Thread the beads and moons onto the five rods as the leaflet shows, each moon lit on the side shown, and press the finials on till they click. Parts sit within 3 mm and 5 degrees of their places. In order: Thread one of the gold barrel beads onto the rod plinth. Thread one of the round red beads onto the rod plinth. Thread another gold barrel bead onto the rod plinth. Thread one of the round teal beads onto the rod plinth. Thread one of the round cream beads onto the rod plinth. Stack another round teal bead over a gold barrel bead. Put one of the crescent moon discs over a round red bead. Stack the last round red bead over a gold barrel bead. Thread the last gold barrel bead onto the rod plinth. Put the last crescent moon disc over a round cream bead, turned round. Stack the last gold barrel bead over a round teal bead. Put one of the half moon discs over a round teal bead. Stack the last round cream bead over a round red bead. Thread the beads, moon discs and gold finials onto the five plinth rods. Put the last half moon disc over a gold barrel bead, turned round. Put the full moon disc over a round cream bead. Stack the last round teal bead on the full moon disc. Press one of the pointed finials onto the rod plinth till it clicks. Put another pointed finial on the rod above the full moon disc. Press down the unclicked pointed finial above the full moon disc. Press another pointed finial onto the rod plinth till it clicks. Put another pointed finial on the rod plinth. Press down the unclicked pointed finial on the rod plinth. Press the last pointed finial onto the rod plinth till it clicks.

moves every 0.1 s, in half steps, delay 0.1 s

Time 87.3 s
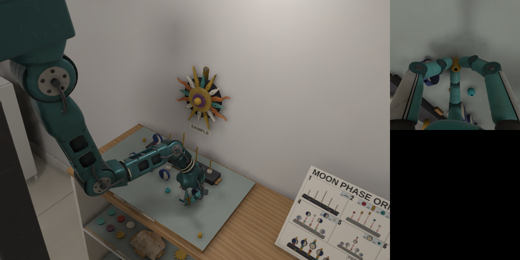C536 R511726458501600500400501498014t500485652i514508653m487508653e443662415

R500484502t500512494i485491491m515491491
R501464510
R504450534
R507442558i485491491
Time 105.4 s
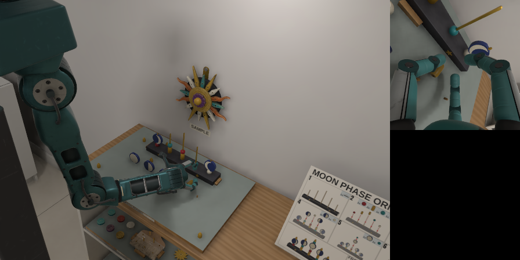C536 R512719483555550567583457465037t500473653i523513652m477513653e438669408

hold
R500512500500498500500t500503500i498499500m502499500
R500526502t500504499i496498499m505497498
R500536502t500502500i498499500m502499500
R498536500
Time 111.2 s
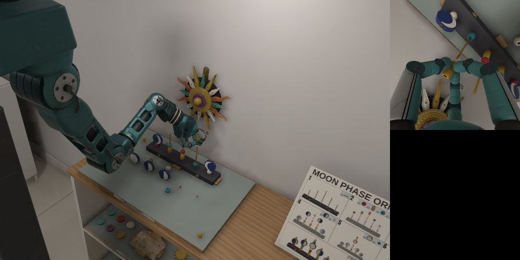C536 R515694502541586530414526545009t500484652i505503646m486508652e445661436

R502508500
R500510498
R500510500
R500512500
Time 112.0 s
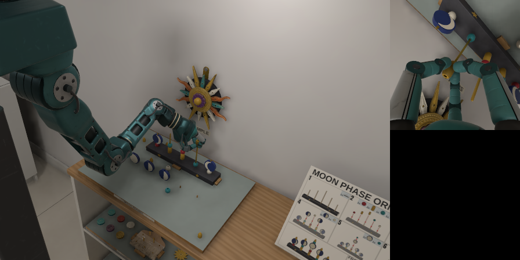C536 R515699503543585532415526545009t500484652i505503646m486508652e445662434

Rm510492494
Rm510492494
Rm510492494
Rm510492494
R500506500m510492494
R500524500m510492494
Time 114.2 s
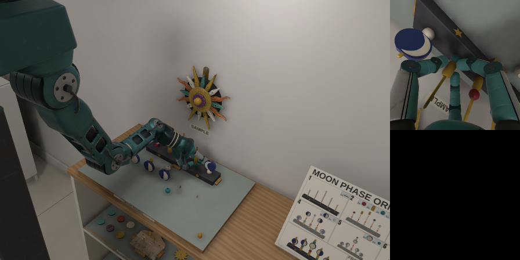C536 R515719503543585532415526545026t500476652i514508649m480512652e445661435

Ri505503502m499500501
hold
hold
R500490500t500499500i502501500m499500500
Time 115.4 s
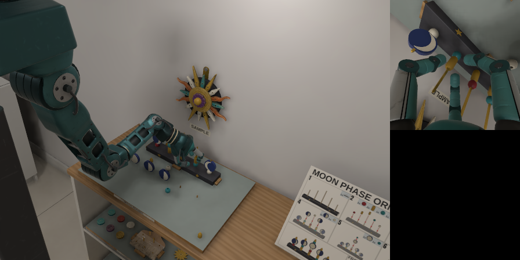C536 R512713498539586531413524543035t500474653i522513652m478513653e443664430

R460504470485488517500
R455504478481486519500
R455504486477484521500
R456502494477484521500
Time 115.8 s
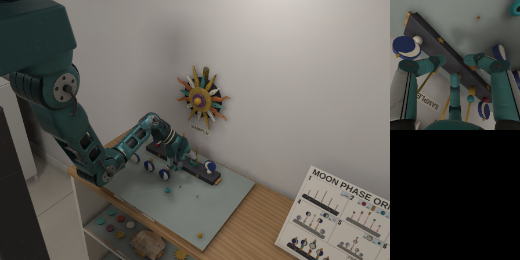C536 R503714492526594524407518533035t500474653i523513652m478513653e441665426

R460500500477484521500
R462500502475484521500
R464502502475482521500
R466504500477484521500
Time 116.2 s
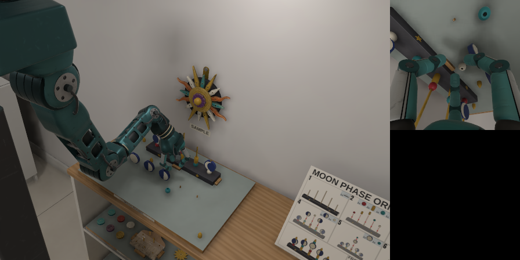C536 R493715492508600506402507517035t500474653i523513652m478513653e443663432

R470506498479486519500
R478512497483488515500
R484514495489492513500
R492510498496496508500
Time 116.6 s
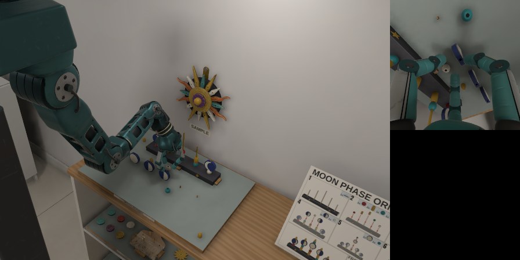C536 R488717491496600494400496508035t500474653i523513652m478513653e444661436

hold
hold
hold
R500510500
R500522500498500500500t500503500i498499500m502499500
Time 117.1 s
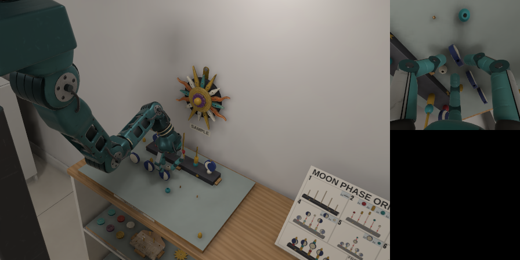C536 R487717491495600493400495508035t500474653i523513652m478513653e444661436

R500530500t500503499i497498499m504498498
R500530500t500507497i493496497m509495496
R500524500500498500500t500504500i497498500m504498500
R500516500t500505501i494496501m506496501
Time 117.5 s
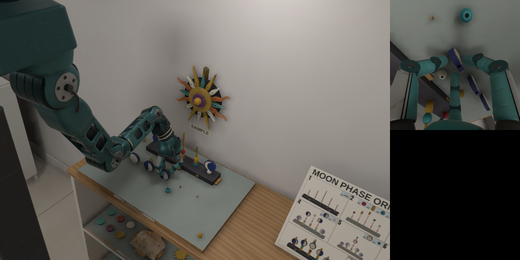C536 R487724491495600492400495507024t500479651i518510651m483510650e445661437

Rt500502502i497498502m501500502
Rt500504501m503498501
Rt500501499i499499499m501499499
Rt500504498i495497497m505497497
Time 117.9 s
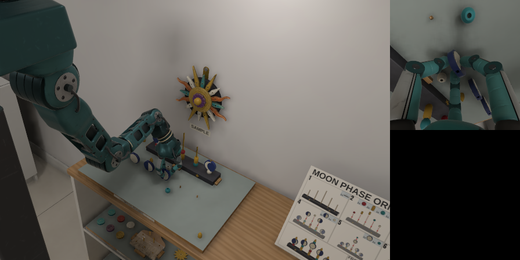C536 R487725491495600492400495507019t500483653i516509653m485509653e445661437

Rt500505497i493496496m507496496
hold
R500494500i493496496
R500486500
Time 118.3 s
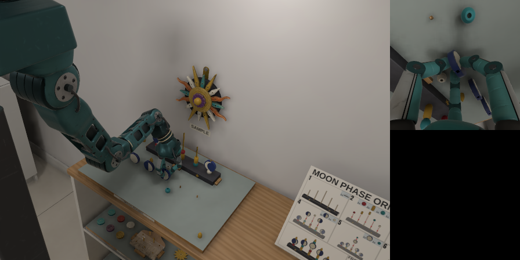C536 R487725491495600492400495507014t500485651i515509652m488507651e444661437

R500482500i492496496m505497497
R500482500t500503498
R500482500
R500484500i492495496m505497497
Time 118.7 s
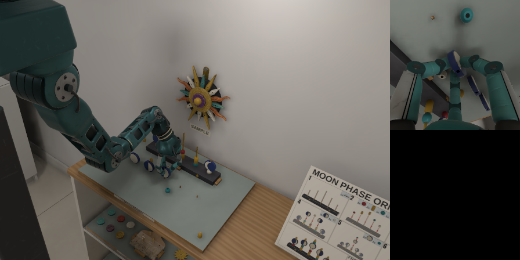C536 R487722491495600492400495507014t500485651i515509652m489507650e444661437

R500490500t500503499
Ri491495496
Rm506497498
Rt500504499
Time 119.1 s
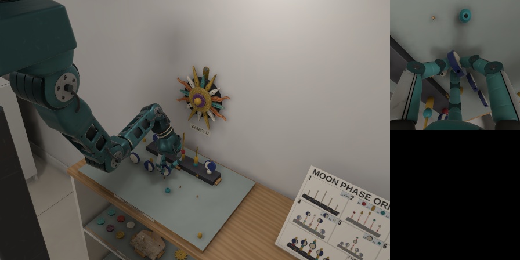C536 R487719491495600492400495507013t500486651i515509652m489506650e444661437

R500496502t500505498i488493494m508495496
R502480508500500498500t500509495i483490490m513493492
R501458518502500498500t500509495i482490490m513492491
R500438542502500498500t500509495
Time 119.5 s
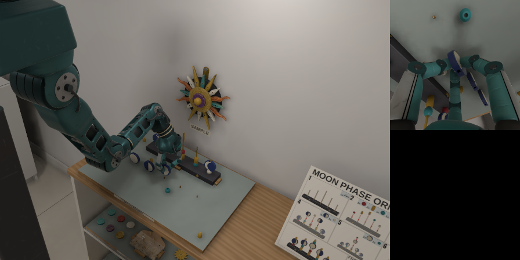C536 R488718491495600492400496507011t500488650i516509652m491505650e445661437

R499426564504500496500i481489489m512493492
R498424576504500496500
R498424578504500496500
R502428584506500496500
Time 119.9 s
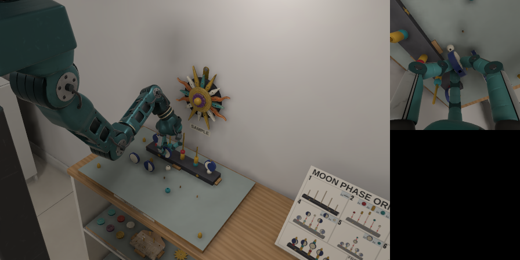C536 R487703503498600495400498507009t500490649i516509652m492505649e446655447

R508440585506502498500
R512462571504502498500
R513482553504500498500
R506494530
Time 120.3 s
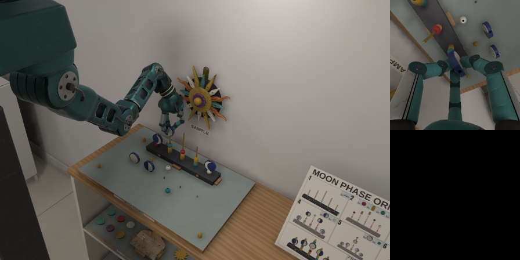C536 R489691522500600499400500507009t500490649i516509652m492505649e450641463

hold
hold
R500500498
hold
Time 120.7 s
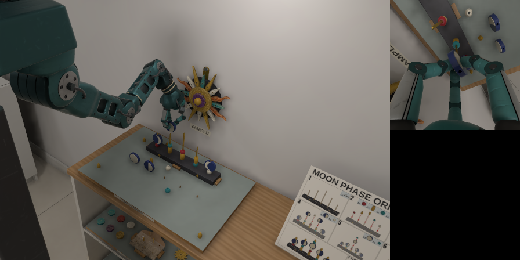C536 R489690524500600500400500507009t500490649i516509652m492505649e450640464

R502506500500502500500
R500510502500506498500
R500510502500506498500
R500510500500504500500
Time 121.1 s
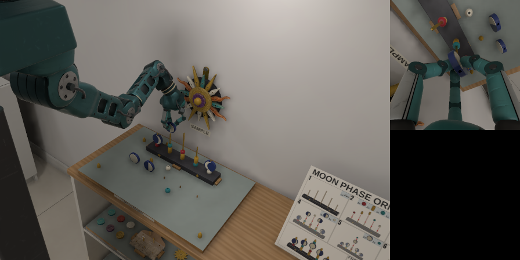C536 R490691524501600500400501510009t500490649i516509652m492505649e450640464

R500512500
R500512500
R500512500
R500510500
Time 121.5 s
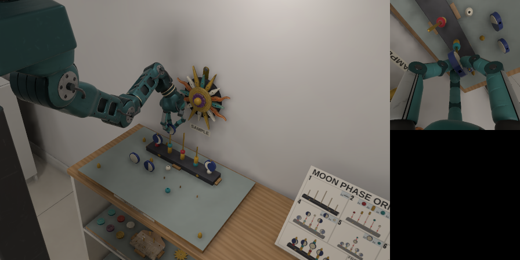C536 R490694524501600500401501511009t500490649i516509652m492505649e450640464

R500508500
hold
hold
hold
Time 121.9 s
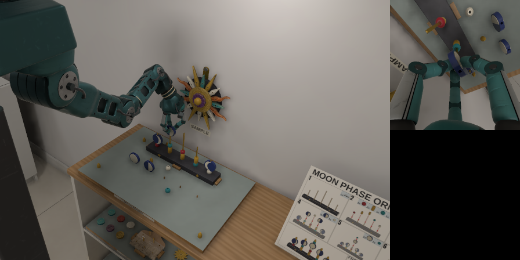C536 R490695524501600500401501511009t500490649i516509652m492505649e450640464

R500518500
R502538500
R502550500
R502550500
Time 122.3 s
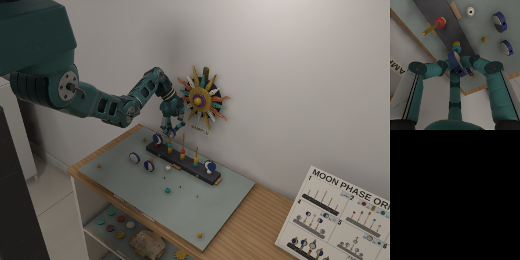C536 R490699525501600500401501511008t500490649i516509652m492505649e450640464

R500538500
R500520500t500506497i481489489m511494493
Rt500501499i487492493m505497497
Rt500493502i497498498m495503501
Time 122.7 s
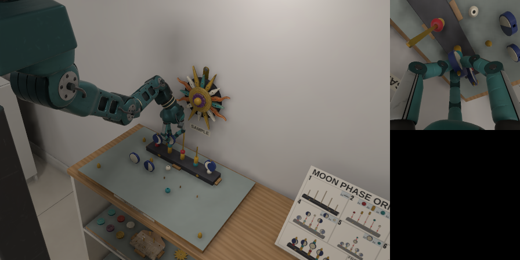C536 R490707525500600500401500511008t500490649i516509652m492504649e451638465

Rt500487503i504502500m488507503
Rt500486504i505503501m486508504
Rt500489502i506503501m487507503
Rt500497501i503502501m495503502
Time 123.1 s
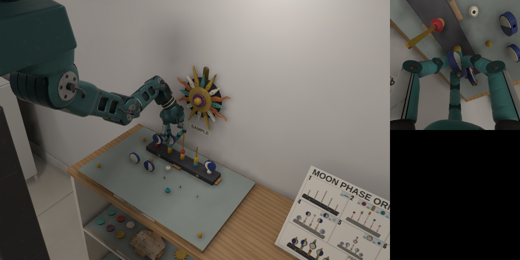C536 R490707525500600500401500511029t500477652i519511652m481511652e450638465

Rm499500500
hold
hold
R500490500
R500478500
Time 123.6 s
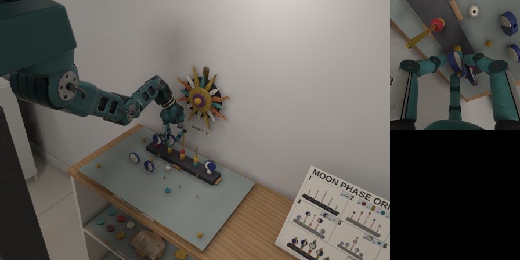C536 R490707525501600500401501511033t500475653i522513653m478513652e450638465

R500474498
R500474498
R500474500
R498474498t500501500i499499500m502499500
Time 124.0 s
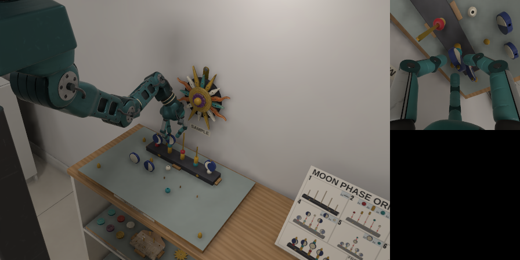C536 R490701525501600500401501511033t500475653i522513653m478513652e450640464

R493480490502502500500t500504499i495497498m504498499
R483490475504504502500t500501500i499499500m501499500
R478500461506506502500
R479512449506508502500
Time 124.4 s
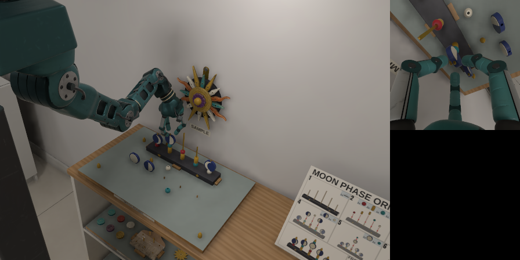C536 R488698521500600502401500513028t500477652i519511652m481511652e448646458

R487532441506508504500
R501550442508508506500
R515570443508510506500
R523580447508510504500
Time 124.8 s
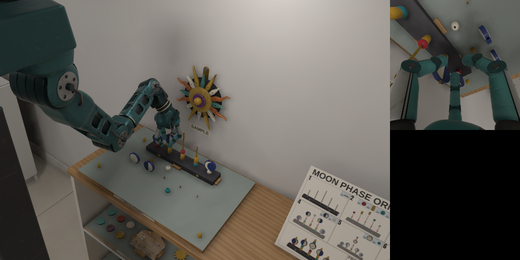C536 R486704511498600507402496518030t500477653i520512653m480511652e446654449

R518572461506506502500
R511556477504504502500
R503530490
R500510498
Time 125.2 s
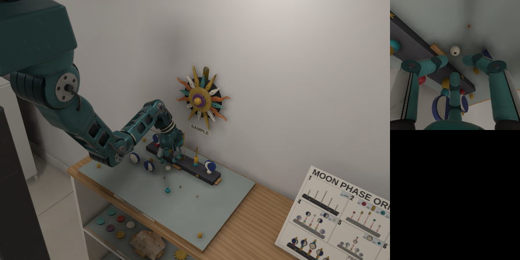C536 R489719502495599512403493523030t500477653i520512653m480511652e446659440

hold
hold
hold
hold
R500512500
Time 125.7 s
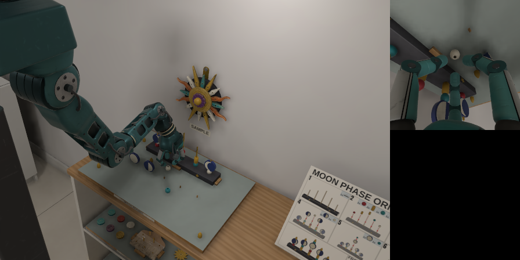C536 R489720502495599512403492523030t500477653i520512653m480511652e446659440

R500526500
R500536500
R500538502t500503500i497498500m502499500
R500528500502498500500t500505500i495497500m504498500
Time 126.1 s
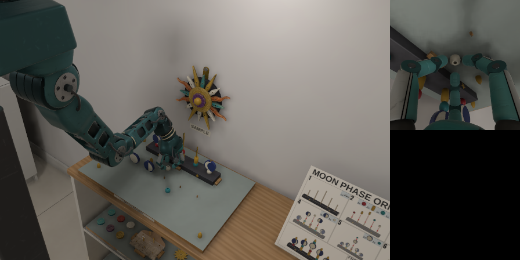C536 R489726502495599512403492523030t500477653i520512653m480511652e446659440

R500516500t500506500
R500508498500500500500t500505500i495497500m504498500
Rt500504500m504498500
Rt500501500i498499499m501500500
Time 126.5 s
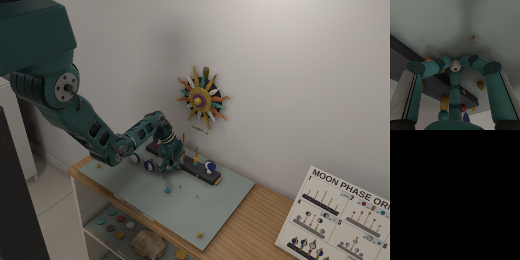C536 R489729502495599512403492523019t500483653i515509653m484509652e447658441

Rt500505497i493496496m506496497
R500498500t500510495i487493492m511493493
R500482500t500511494i487492492m513493492
R502462502t500511494i485491491m514492492
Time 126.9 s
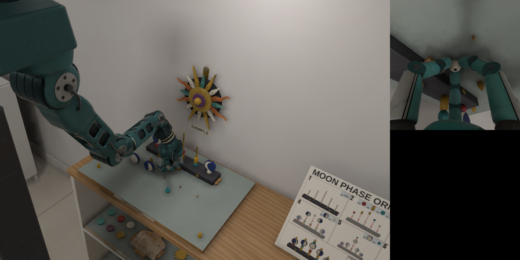C536 R489728502495599512403492523015t500485652i513508652m486508651e447659440

R510438509t500512494
R517418513
R519408515
R519408517
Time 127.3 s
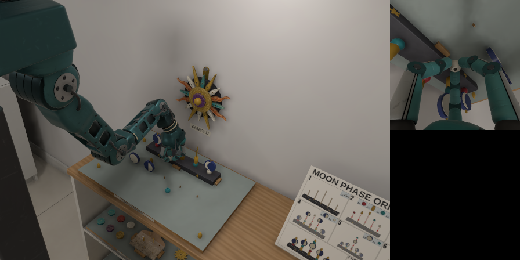C536 R492712504495599513403492523014t500485652i513508652m486508651e448657442

R521408517
R523408519498502500500
R529414524
R535424528
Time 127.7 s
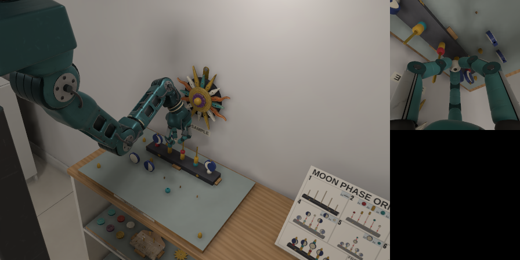C536 R496695508495599512403493523014t500485652i513508652m486508651e451653447

R537448528
R531474524
R517492513
R506498504
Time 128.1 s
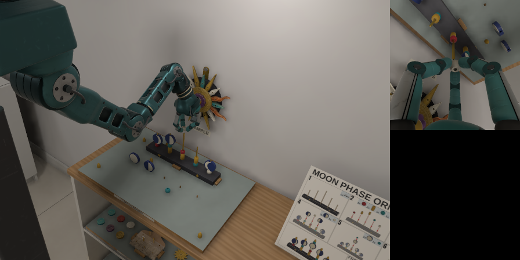C536 R503685514495599511403492523014t500485652i513508652m486508651e458645456

hold
hold
hold
R500506500502502500500
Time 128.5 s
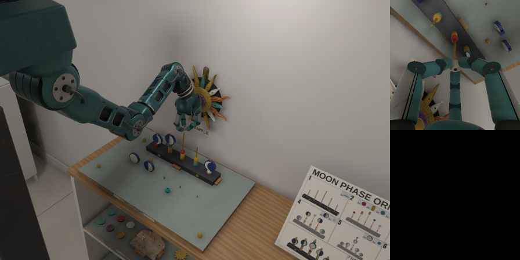C536 R503685514495599512403493523014t500485652i513508652m486508651e458645456

R500510500
R500512498
R498512498
R498512498
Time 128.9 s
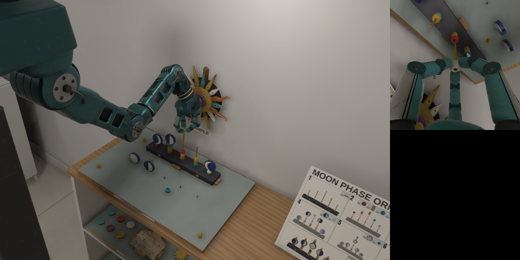C536 R503687513495599513403492524014t500485652i513508652m486508651e458645455

R500512500
R500512500
R500510500
R500506500
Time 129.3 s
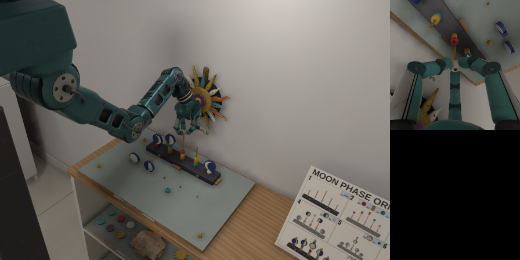C536 R503690513495599512403492524014t500485652i513508652m486508651e457646454

R500502500
hold
hold
R500520500
R500542500
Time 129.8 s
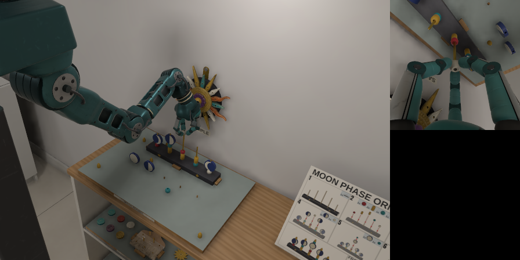C536 R503692513495599513403492524014t500485652i513508652m486508651e457646454

R500560500
R500570500
R500568500
R500558500t500508496i488493494m510494495
